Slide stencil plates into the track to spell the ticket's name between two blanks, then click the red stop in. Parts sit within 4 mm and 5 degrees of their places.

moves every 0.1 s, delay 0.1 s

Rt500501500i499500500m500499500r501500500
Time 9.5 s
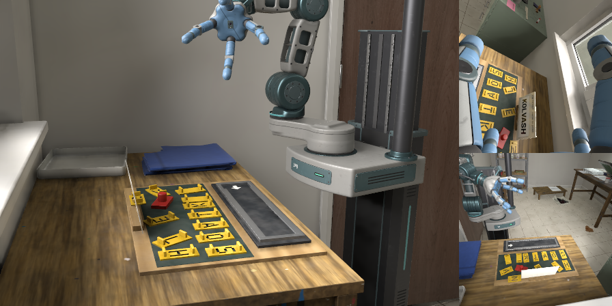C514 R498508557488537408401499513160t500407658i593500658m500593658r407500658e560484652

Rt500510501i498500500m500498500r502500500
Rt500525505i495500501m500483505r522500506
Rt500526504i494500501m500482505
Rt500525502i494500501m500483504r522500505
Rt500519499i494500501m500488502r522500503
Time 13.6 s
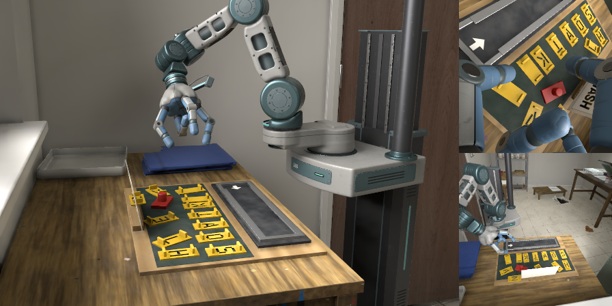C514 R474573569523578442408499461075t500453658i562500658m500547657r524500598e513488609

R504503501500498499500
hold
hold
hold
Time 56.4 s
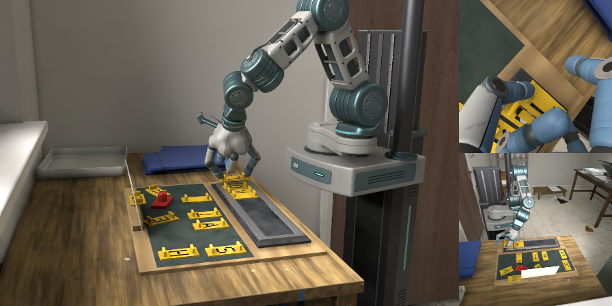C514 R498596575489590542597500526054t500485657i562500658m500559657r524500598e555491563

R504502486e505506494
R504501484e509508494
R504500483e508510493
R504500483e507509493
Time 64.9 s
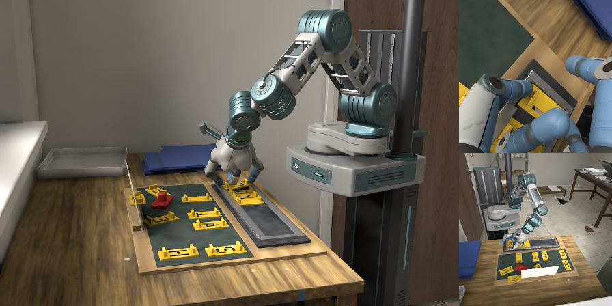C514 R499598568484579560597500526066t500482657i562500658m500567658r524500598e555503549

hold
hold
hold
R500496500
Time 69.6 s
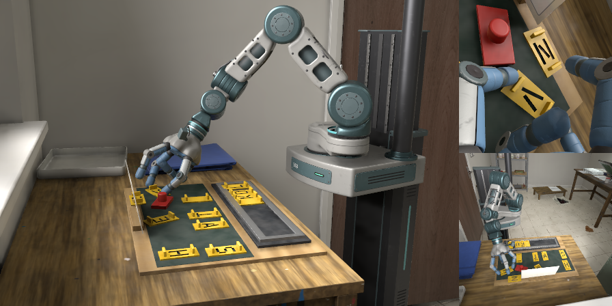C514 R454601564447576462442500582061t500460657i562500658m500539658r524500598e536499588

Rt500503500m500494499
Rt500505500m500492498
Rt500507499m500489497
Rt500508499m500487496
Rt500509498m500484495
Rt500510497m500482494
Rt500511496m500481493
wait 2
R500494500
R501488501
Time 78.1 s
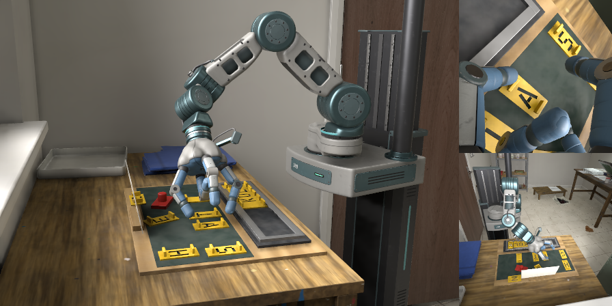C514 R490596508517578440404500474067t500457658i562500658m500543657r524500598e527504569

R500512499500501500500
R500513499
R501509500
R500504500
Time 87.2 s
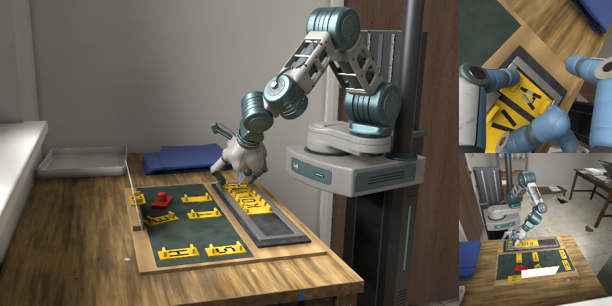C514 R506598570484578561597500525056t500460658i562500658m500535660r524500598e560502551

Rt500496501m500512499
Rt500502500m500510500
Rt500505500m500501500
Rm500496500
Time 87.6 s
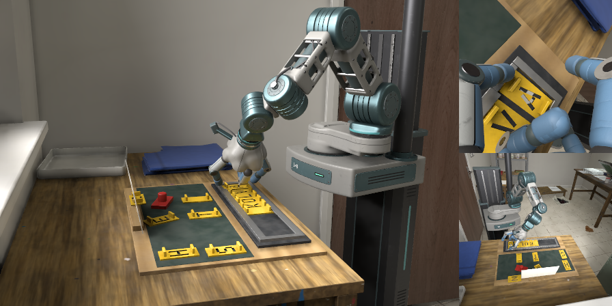C514 R506598570484578561597500525076t500452658i562500658m500546659r524500598e560502551

Rm500494499
Rt500501500
hold
hold
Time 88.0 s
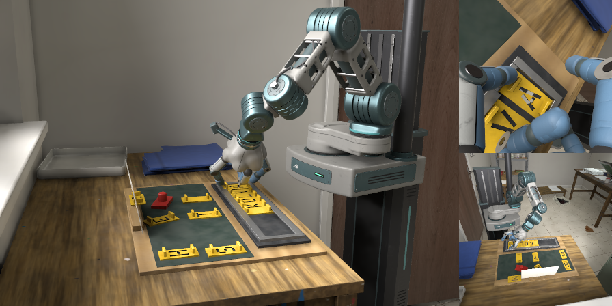C514 R506598570484578561597500525068t500456658i562500658m500544658r524500598e560502551

R500496500
R501492499
R501489497500497500500
R500488493500492500500
R500490483500483500500
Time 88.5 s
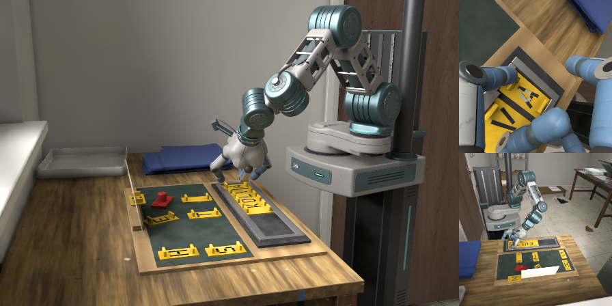C514 R506595569483578560596500527068t500457658i562500658m500544658r524500598e562500551

R500494474500475500500
R501497467500467500500
R501499463500463500500
R500500461500461500500
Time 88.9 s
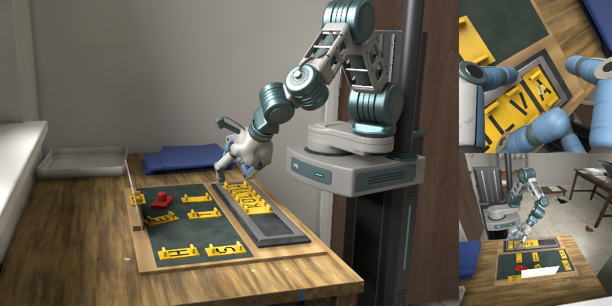C514 R505593559464578551582500558068t500457658i562500658m500544658r524500598e571497553

R500500461500460500500
R499500462499460500500
R499500462499460500500e514491518
R498500462499461500500e509493518
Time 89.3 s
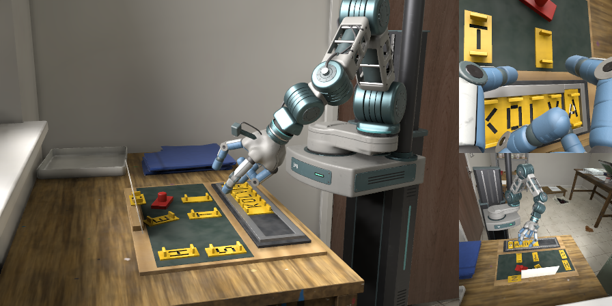C514 R505593542442578524537499593068t500457658i562500658m500544658r524500598e580493557

R497500463499461500500
R496500463499460500500
R495499463499460500500
R495499463499460500500
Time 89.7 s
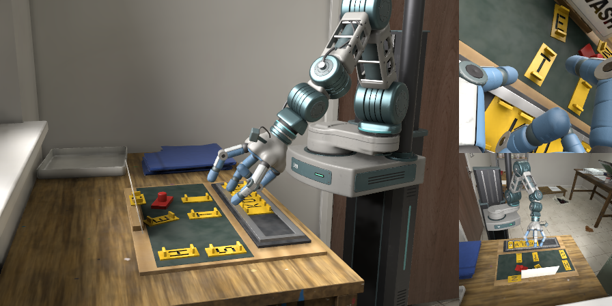C514 R504593524439578488480499598068t500457658i562500658m500544658r524500598e581490563

R494500462499460499500
R493500462499460499500
R492499462499460499500e461508498
R492499461499460499500e455512494
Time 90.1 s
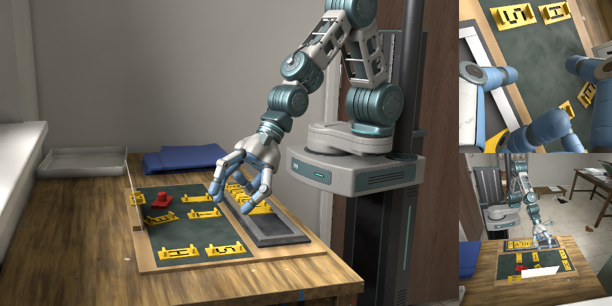C514 R502593507455578457429499571068t500457658i562500658m500544658r524500598e571489565

R492500460498460499500e449518490
R491501460499460499500
R492502462499461499500
R493505466499465499500
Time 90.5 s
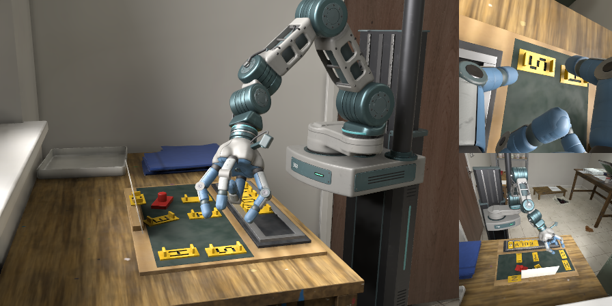C514 R500592489487578439402499521068t500457658i562500658m500544658r524500598e552496561

R493508471499471499500
R495508480499480500500
R497506489499488500500
R499503496
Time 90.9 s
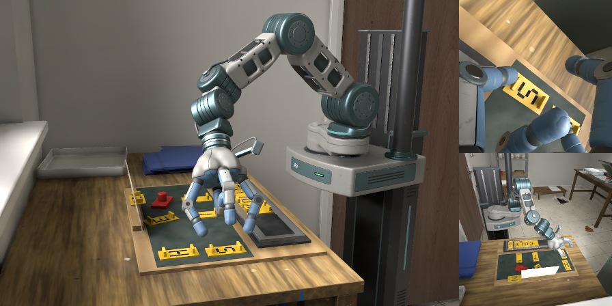C514 R499595477513578439402500479068t500457658i562500658m500544658r524500598e533506554

hold
R500501501500500500500
hold
R499501500
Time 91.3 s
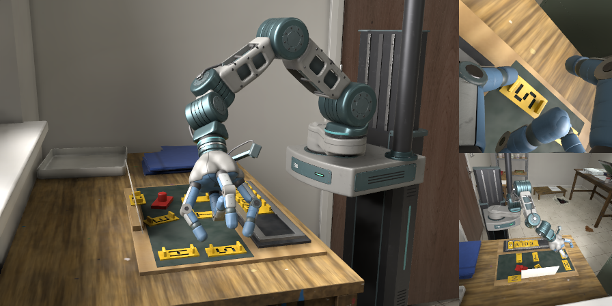C514 R499596476516578439403500474068t500457658i562500658m500544658r524500598e531507553

R500507500
R500513500
R500513500
R499509500
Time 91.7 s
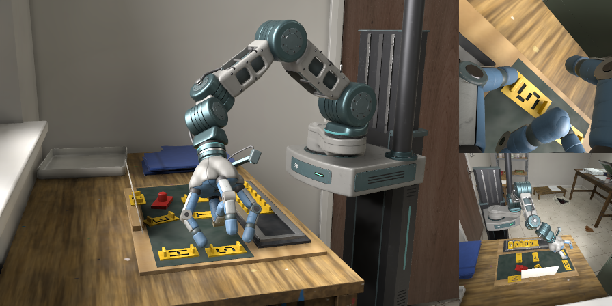C514 R499599476516578439403500474068t500457658i562500658m500544658r524500598e530509552

R500505500
hold
hold
hold
Rt500507500m500489500
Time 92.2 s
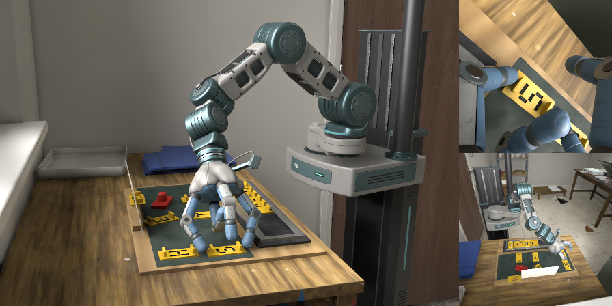C514 R499601476516578439403500474068t500457658i562500658m500544658r524500598e529510552

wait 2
Rm500494499
Rt500503499m500491498
Rt500505498m500488497
Rt500506497m500485496
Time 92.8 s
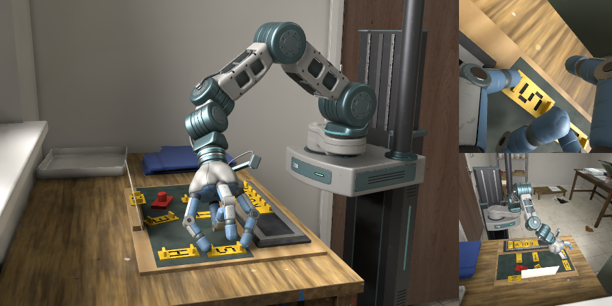C514 R499601476516578439403500474055t500461658i562500658m500536658r524500598e529510552

Rt500508496m500483494
Rt500510496m500482493
Rt500512496
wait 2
R500494500
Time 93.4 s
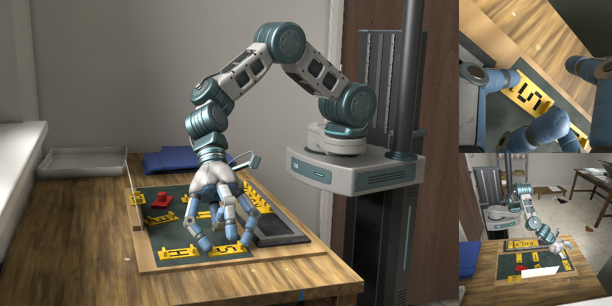C514 R499601476516578439403500474053t500461657i562500658m500534658r524500598e529510552

R500487501
R500481506
R500480513
R500484526
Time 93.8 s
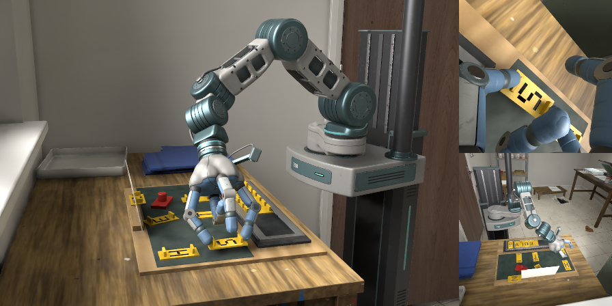C514 R499597477516578439403500474053t500461657i562500658m500534658r524500598e531507553

R501490540
R501496553e508487528
R501499561e508489531
R501500564
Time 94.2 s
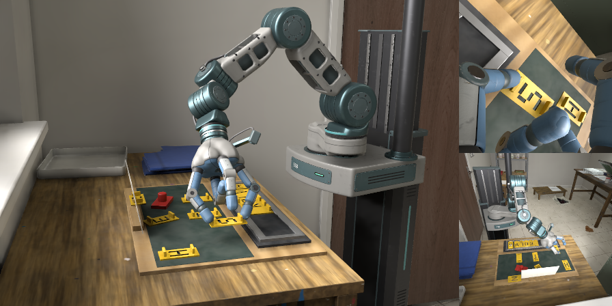C514 R499592492515578439403499475053t500461657i562500658m500534658r524500598e534501562

R501500564
R501501565
R501500565501500499500
R502500564
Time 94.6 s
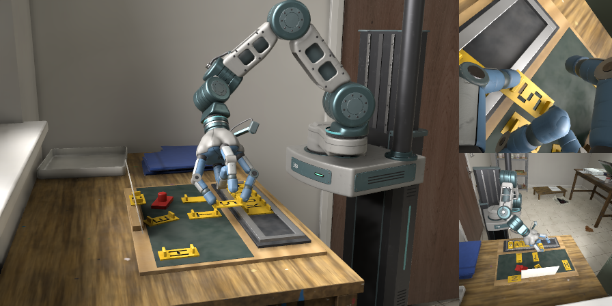C514 R499592519515578439403499475053t500461657i562500658m500534658r524500598e537496576

R501501564
R501501565e502499528
R501500565e501502528
R501501565
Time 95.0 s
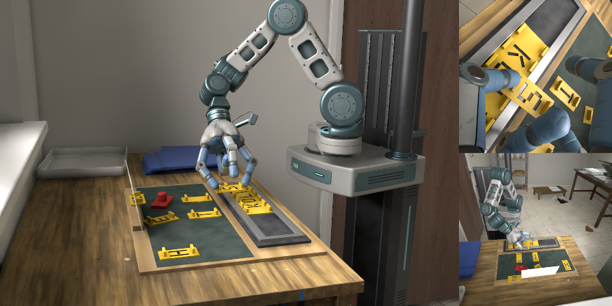C514 R500592546515578439403499475053t500461657i562500658m500534658r524500598e538494588

R501502563
R501505556
R501506546
R500507532
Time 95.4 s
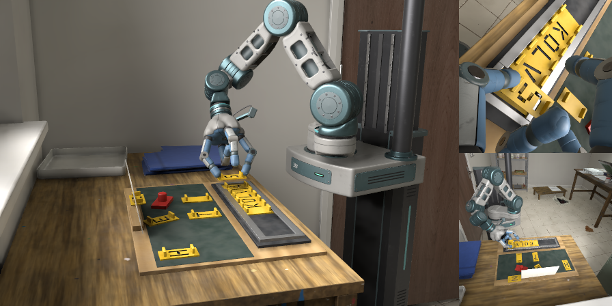C514 R501593572515578439403499475053t500461657i562500658m500534658r524500598e537495599

R500506520
R501507507
R501508497
R502506491500501500500
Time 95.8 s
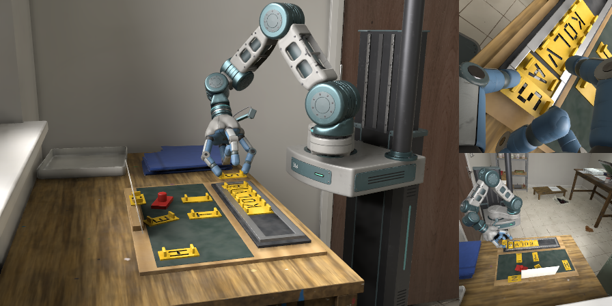C514 R501595581516578439403500475053t500461657i562500658m500534658r524500598e535497604

R503503488
R504501486
R504501484
R504500483
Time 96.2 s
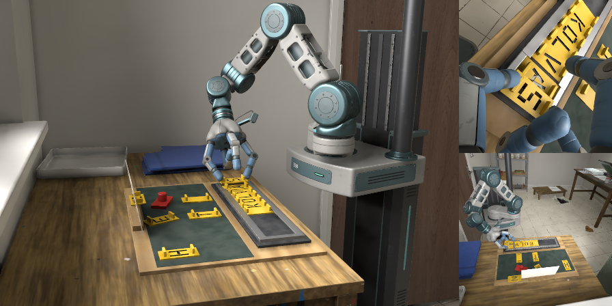C514 R502597577515578439403500476053t500461657i562500658m500534658r524500598e536497602

R505500483
R504500485
R503500489
R501499495
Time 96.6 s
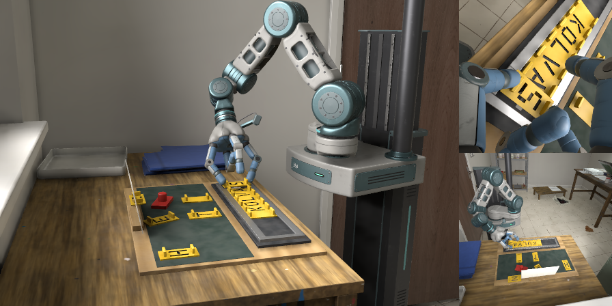C514 R504597569515578439403500476053t500461657i562500658m500534658r524500598e538496598

R500500500
R499500506
R497500510
R498501508
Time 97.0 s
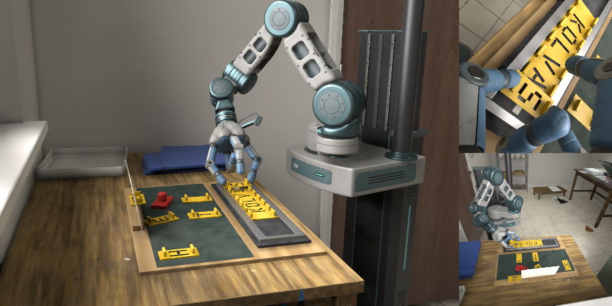C514 R504597569515578439403500476053t500461657i562500658m500534658r524500598e538496598

R499502504
R500502501
R499502500
hold
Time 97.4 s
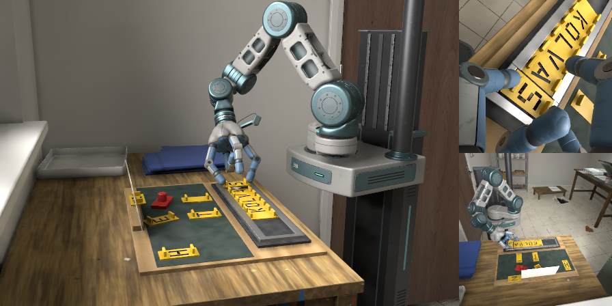C514 R504598571515578439403500476053t500461657i562500658m500534658r524500598e537496600

hold
hold
Rt500492502m500512500
Rt500488502m500511499
Rt500484502m500511499
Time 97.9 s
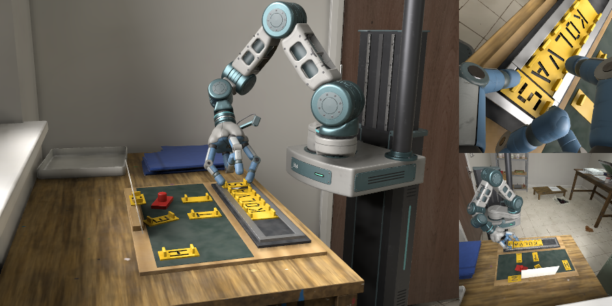C514 R504598571515578439403500476055t500461657i562500658m500534658r524500598e537496600

Rt500494500m500508499
Rt500504499m500502500
Rt500508499m500499501
Rt500507499
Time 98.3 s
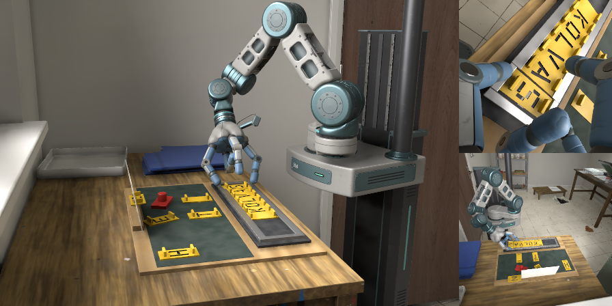C514 R504598571515578439403500476077t500450658i562500658m500546657r524500598e537496600

Rm500498500
hold
hold
R500496500
R500492500
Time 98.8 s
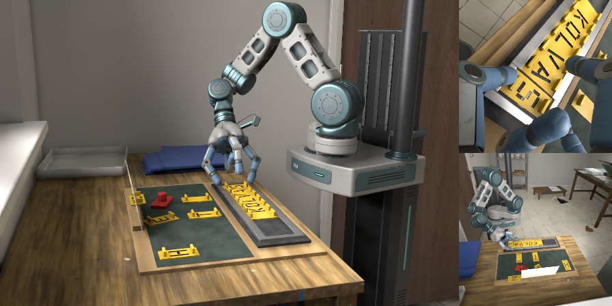C514 R504598571515578439403500476068t500456657i562500658m500543657r524500598e537496600

R499489496e507497496
R497488489
R493490475
R489494462
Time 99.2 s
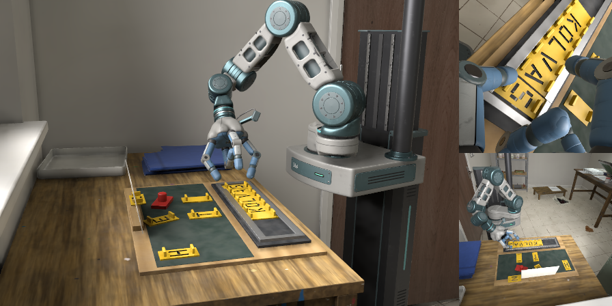C514 R503594569515578439403500476068t500456657i562500658m500543657r524500598e539495598

R486498450499499500500
R485499443
R484500440
R484500439499500500500
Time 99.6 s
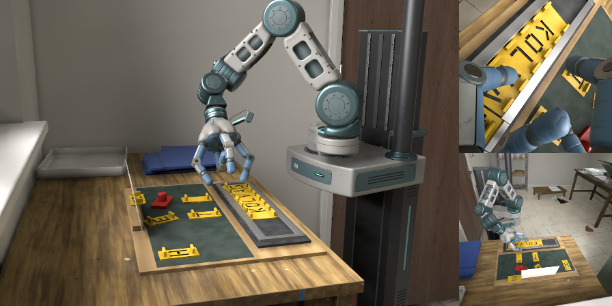C514 R497592550516578439403500475068t500456657i562500658m500543657r524500598e535495589

R484500439498500500500
R483500440
R483500440e484515472
R483500440499500500500e486516472
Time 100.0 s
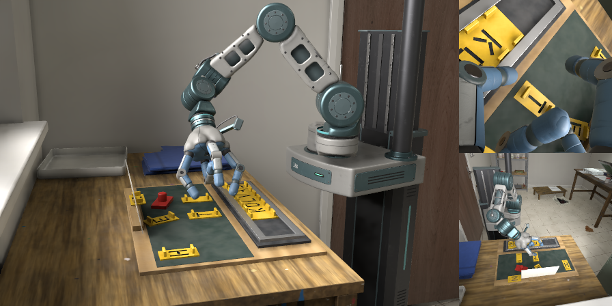C514 R491592524517577439403501474068t500456657i562500658m500543657r524500598e528499578

R483501439e484517471
R483501440498500501500e481519471
R483501440498500501500e481521471
R483502442e481524471
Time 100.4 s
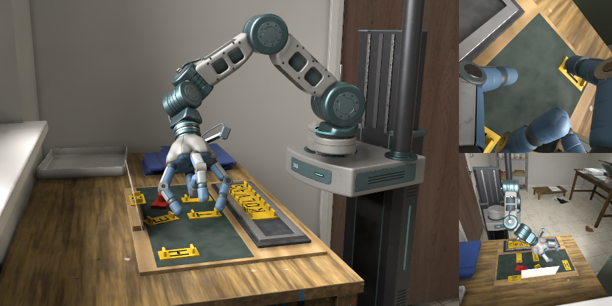C514 R484593499518577438404501473068t500456657i562500658m500543657r524500598e521506566

R485505448498500500500
R488507457
R491508471
R494506482
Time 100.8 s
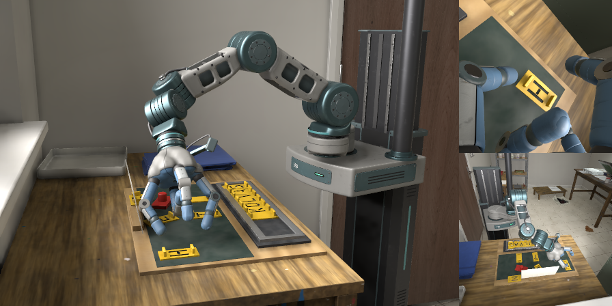C514 R478594477519576437404501472068t500456657i562500658m500543657r524500598e513516555

R496504492
hold
hold
hold
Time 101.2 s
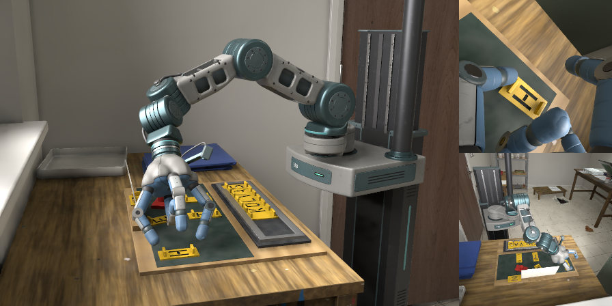C514 R476596472518575437404500473068t500456657i562500658m500543657r524500598e511519553

R500506500
R500512500
R500513500
R500509500
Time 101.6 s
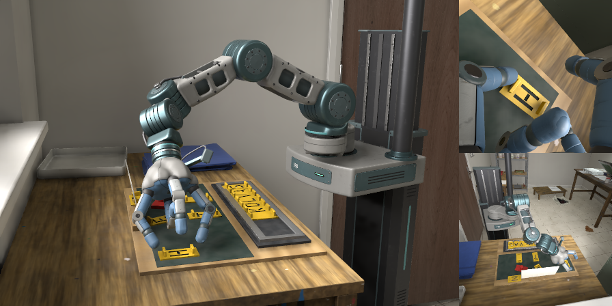C514 R476599472518575437404500473068t500456657i562500658m500543657r524500598e510521552

R500505501
hold
hold
hold
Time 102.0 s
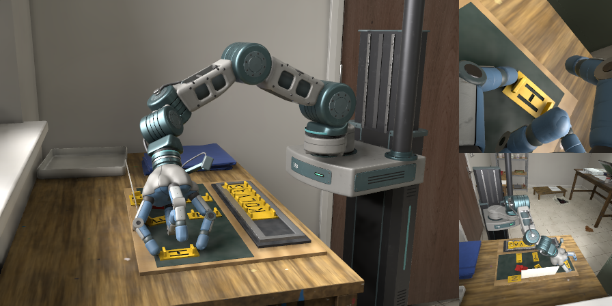C514 R476601472518575437404500473068t500456657i562500658m500543657r524500598e510522552

Rt500507500m500489500
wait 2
Rm500494500
Rt500504500m500492499
Rt500506499m500489498
Rt500508499m500486497
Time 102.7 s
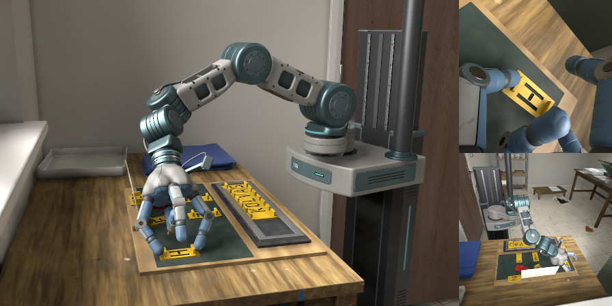C514 R476601472518575437404500473055t500461658i562500658m500535659r524500598e510522552

Rt500509498m500485496
Rt500511497m500483494
Rt500512496
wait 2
R499494500
R499488501
R500481505
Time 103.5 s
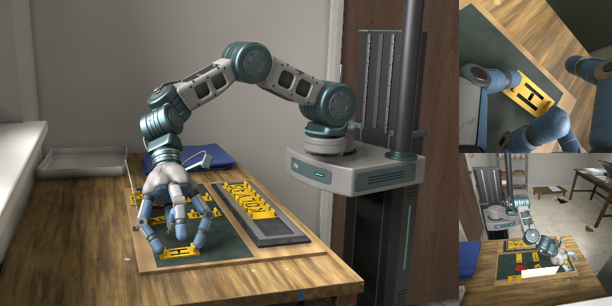C514 R476600472518575437404500473053t500463658i562500658m500535659r524500598e510521552

R503479511
R506484524
R508491538
R511496550e516481525
